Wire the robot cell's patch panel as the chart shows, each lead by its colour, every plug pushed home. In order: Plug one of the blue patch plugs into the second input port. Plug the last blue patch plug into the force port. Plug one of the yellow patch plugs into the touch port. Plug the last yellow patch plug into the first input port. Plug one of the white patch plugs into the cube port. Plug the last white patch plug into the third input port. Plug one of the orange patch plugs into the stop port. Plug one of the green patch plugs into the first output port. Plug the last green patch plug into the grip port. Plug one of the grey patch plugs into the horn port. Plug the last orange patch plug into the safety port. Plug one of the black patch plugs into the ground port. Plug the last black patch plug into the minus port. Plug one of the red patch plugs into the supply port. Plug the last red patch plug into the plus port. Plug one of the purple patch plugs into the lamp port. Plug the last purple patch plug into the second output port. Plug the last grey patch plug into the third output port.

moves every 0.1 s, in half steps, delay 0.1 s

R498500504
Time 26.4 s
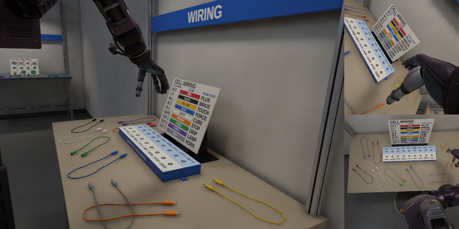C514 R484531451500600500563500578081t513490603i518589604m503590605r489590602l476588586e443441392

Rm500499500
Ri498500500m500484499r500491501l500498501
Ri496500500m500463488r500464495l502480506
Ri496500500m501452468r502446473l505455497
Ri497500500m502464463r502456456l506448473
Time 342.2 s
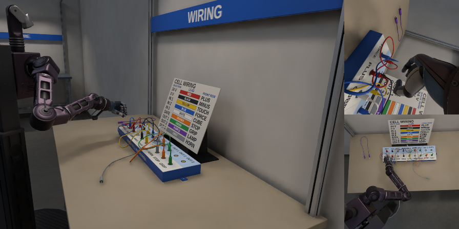C514 R441584576588547497503500600013t514522590i514557591m506536562r492534555l482533550e370568497

hold
R494498495516498503500
R487496491533494510500
R476496495548490515500
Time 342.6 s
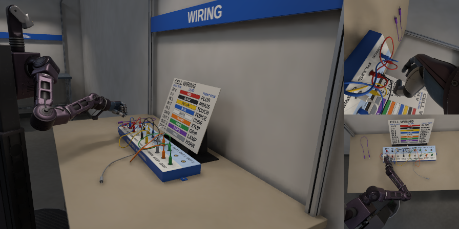C514 R441584576588548501503494600013t514522590i514557591m506536562r492534555l482533550e367567495

R468496511555484520500
R459500533556480523500
R453506555552478526500
R445510575548474526500
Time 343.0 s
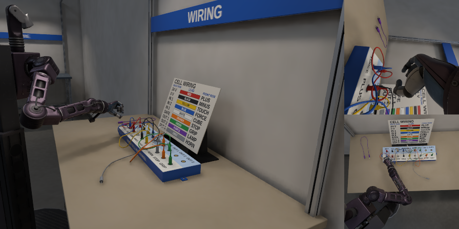C514 R434584579579555527496460592013t514522590i514557591m506536562r492534555l482533550e363565493

R441512589542470527500
R435514600536468527500
R435514604531466528500
R434516606525466526500
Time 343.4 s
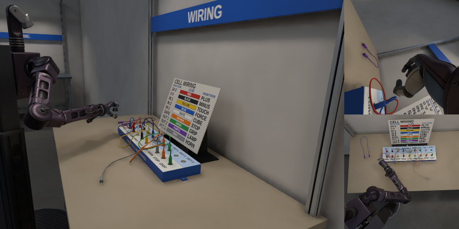C514 R422586597561556556490436576013t514522590i514557591m506536562r492534555l482533550e370569497

R433514605521464526500
R428514605514462525500
R425514603510460525500
R422512600506458525500
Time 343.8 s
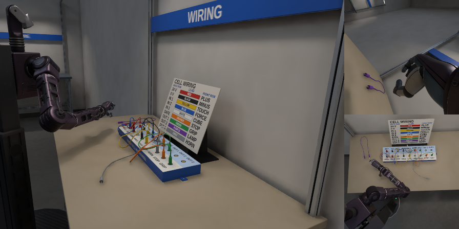C514 R409589617537556574485424564013t514522590i514557591m506536562r492534555l482533550e383572508

R422512595503456526500
R424508587497454525500
R427506580491454522500
R438502567486456520500
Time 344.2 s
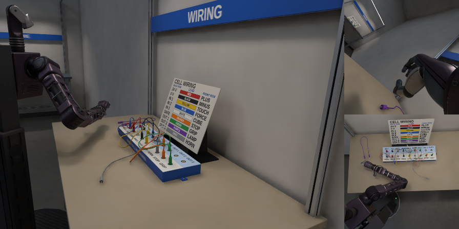C514 R393591634505558581481421558013t514522590i514557591m506536562r492534555l482533550e400570523

R449500553483460516500
R465496539482466514500
R477496529484472510500
R489496517488484505500
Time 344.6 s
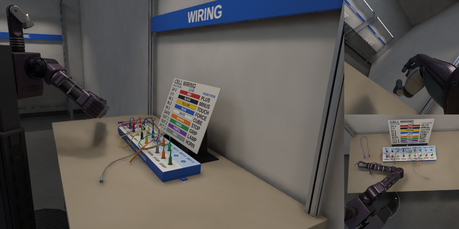C514 R383591644479565573475424560013t514522590i514557591m506536562r492534555l482533550e414559538

hold
R497500501497498501500
hold
hold
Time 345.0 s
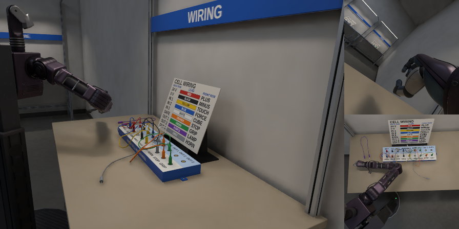C514 R383591645474567570474426562013t514522590i514557591m506536562r492534555l482533550e416557541

hold
hold
R498498499
R496498498
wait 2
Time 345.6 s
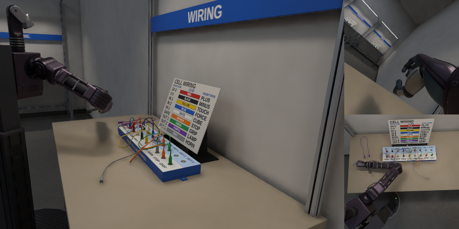C514 R382591645474567570474426562013t514522590i514557591m506536562r492534555l482533550e416557541

hold
B500499500
B501492500
B502479500
B503466500
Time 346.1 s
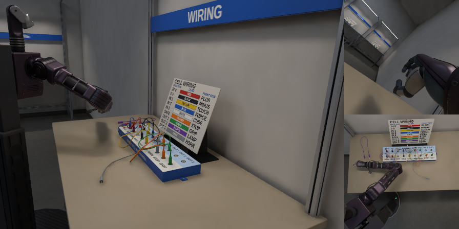C514 R383591645475567570473426562013t514522590i514557591m506536562r492534555l482533550e419556540

B503460500
B503461500
B503470500
B502485500
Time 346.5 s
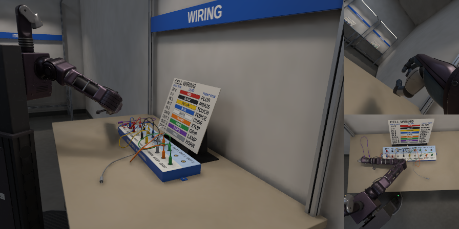C514 R400591639474567570474426562013t514522590i514557591m506536562r492534555l482533550e434557535

hold
hold
hold
hold
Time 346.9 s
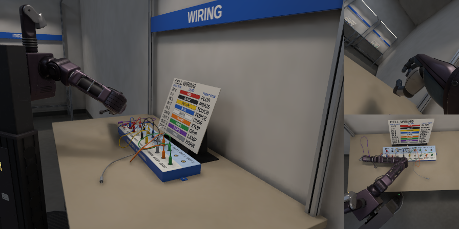C514 R400591640474567570473426562013t514522590i514557591m506536562r492534555l482533550e434557535

hold
hold
hold
R495496511494490504500
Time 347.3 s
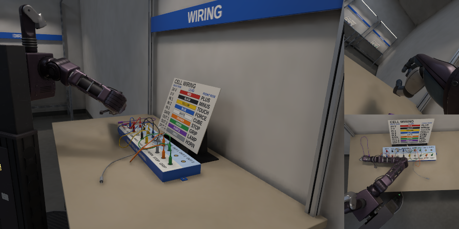C514 R401591639474567570474426562013t514522590i514557591m506536562r492534555l482533550e435557535

R496494518486482506500
R505490522478476509500
R513490520476476508500
R526486515474476507500
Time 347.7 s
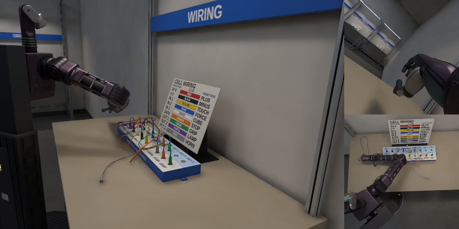C514 R401590642464572560470431565013t514522590i514557591m506536562r492534555l482533550e440546545

R536488513471478506500
R551490510463478506500
R566496510457480506500
R580508506450482502500
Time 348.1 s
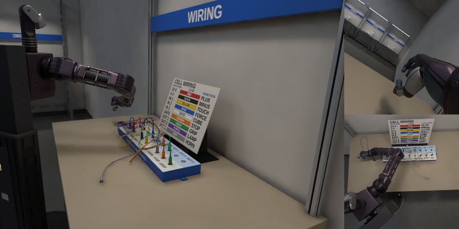C514 R408589644453580538462443573013t514522590i514557591m506536562r492534555l482533550e443535555

R588522503445486499500
R588538499443492499500
R580548497444498497500
R563556498449502495500
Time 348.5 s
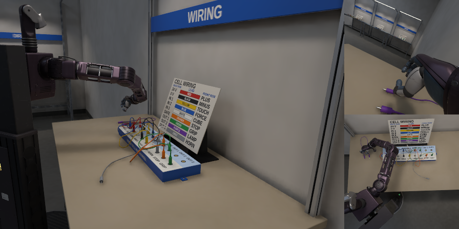C514 R425594643451587505456470585013t514522590i514557591m506536562r492534555l482533550e441531570

R550556498455504496500
R535552497466506497500
R523542498474506498500
R512526499484504497500
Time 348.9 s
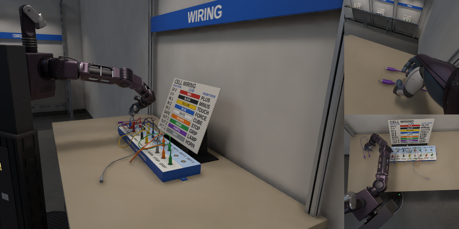C514 R435604642453586483458495591013t514522590i514557591m506536562r492534555l482533550e436536582

R503512499
hold
hold
hold
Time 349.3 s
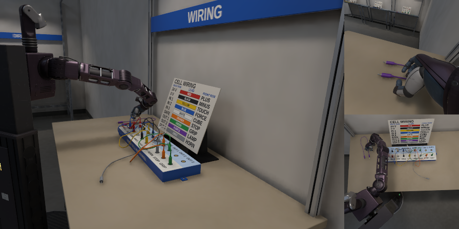C514 R436606642453586479459501591013t514522590i514557591m506536562r492534555l482533550e435537584

hold
hold
R496498498
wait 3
R477512497
R457526497502498501500
R445536495
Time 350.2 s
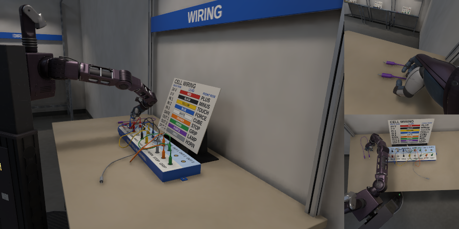C514 R434608641453586479459500591013t514522590i514557591m506536562r492534555l482533550e435537583

R452538494
R463536493
R477534493500500500500
R487528496
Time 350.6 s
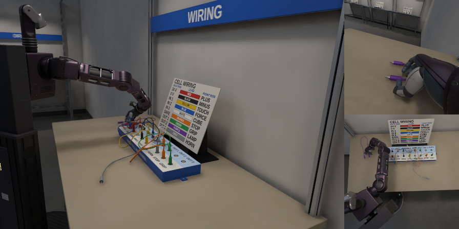C514 R426615640453586479458500591013t514522590i514557591m506536562r492534555l482533550e435540582

R493522496
R495512497
hold
hold
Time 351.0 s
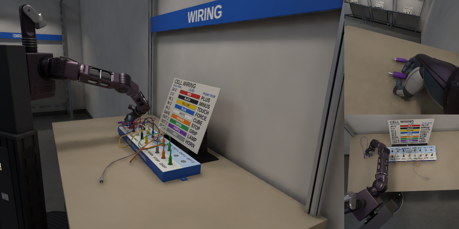C514 R425618640453586479458499591013t515522590i514557591m506536562r492534555l482533550e435542582

Rt500505501i500496501
hold
Rt500504500i501495500
Rt499502500i500495500
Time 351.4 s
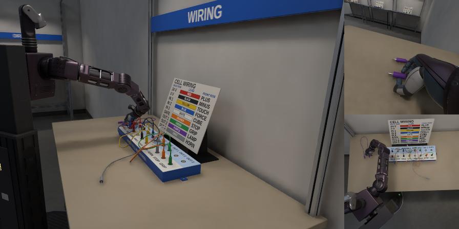C514 R425618640453586479458499591007t515526591i515553592m506536562r492534555l482533550e435542582

Ri500495500
Rt499500500i500495500
Rt499498500i500499500
Rt500504498i501495498
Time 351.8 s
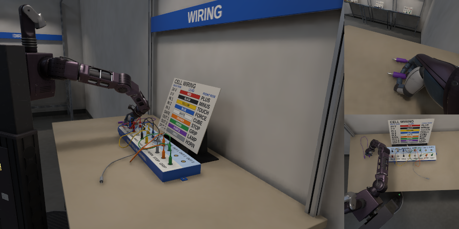C514 R425618640453586479458499591005t515526590i515549592m506536562r492534555l482533550e435542582

R497496496t501511495i502490494m500500498r500500498l500500498
R497482496t502517491i504484490m500500497
R496462498t502518491i504483489r500500498l501500498
R496448498t501514493i503486492m500500497r500500498l501501498
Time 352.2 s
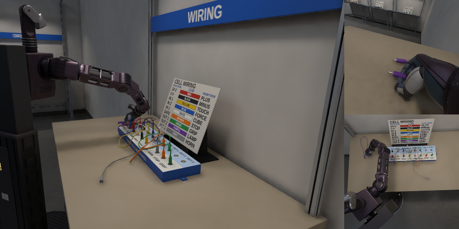C514 R425616640453586479458500591001t515528589i516547590m506536559r492534553l482533548e436539581

R498442499t501509496i502491495m500500497r500500498
R498446499t500508496i501492496r500500498l500500498
R498462499t500508497i501493496m500500497r500500498l500500498
Rr500500498
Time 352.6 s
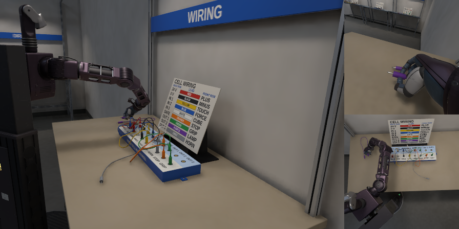C514 R425606640453586479458500591002t515527590i515547591m506536556r492534551l482534545e438532578

Rm500500498r500500498l500500498
Rm500501498r500500498
Rr500501498l500501499
R497484496503498499500l500501499
R494452490511498496500
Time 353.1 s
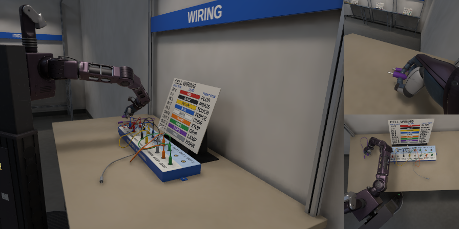C514 R425606640453586479458500591003t515527590i515548591m506537553r492535548l482534543e439532577

R489420481520498492500
R483400476528498489500t501508496m500501500r499501499
R479396474530496488500t501509496i501492496
R476398477535498488500t502511494i502490494e514470400
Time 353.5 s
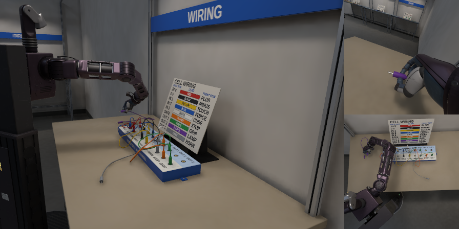C514 R423591637458590490456490589003t515527590i515548591m506538553r492535547l482535543e443522563

R473406482537500487500t502513493i503488493e508486403
R470414485540502486500t502515492i503487491e502496410
R466424488542502483500i503487492
R463440493545504482500t501510495i502490494m500500499r500501499
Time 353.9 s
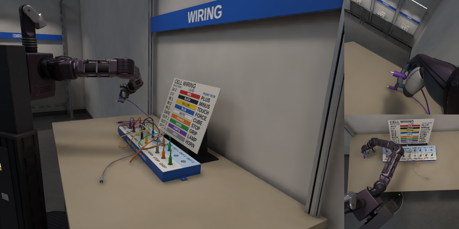C514 R419574634467593513455472585002t515528589i516547591m506538553r491536547l482535543e444519546

R464458500545506482500t500507497i501493496
R470476507544508484500
R478490514540508482500
R488500516535508484500
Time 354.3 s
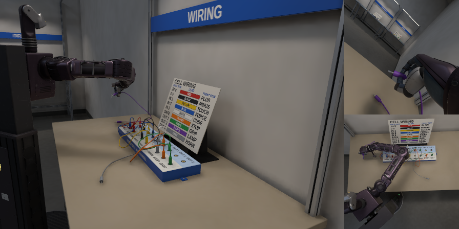C514 R413567635479589541454454576003t515527590i515548591m506538552r491536547l482535543e443522537

R496504518527504486500
R499504511515502492500
hold
hold
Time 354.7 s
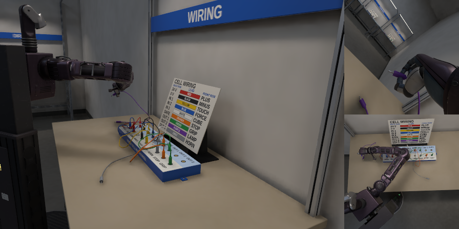C514 R413567638487583555452447570003t515527590i515548591m506538552r491536547l482535543e443524537

hold
B499500500
B494498500
B484495500
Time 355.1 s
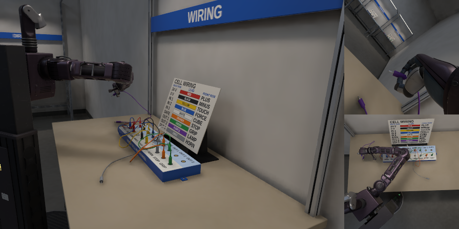C514 R413567638487583555452447570003t515527590i515548591m506538552r491536547l482535543e443524536

B472492500
B462489500
B453487500
B445484500
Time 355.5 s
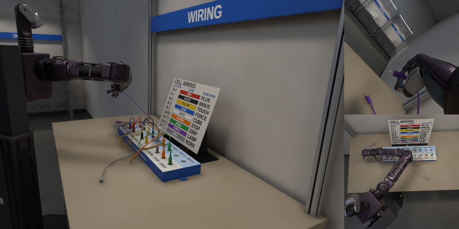C514 R412567626487583554452447570003t515527590i515548591m506538552r491536547l482535543e441524521

B438483500
B434481500
B432480501
B432480501
